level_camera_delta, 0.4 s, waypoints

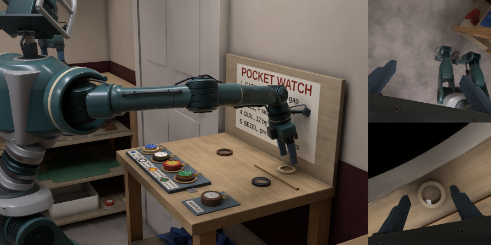R 324 512 1326, 25 97 5, 19 0 -98, 69. L -498 275 1682, 0 100 0, 70 0 -72, 110. Base. Camera 564, 0 29 96, 100 1 0

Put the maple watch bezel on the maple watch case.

R500534500
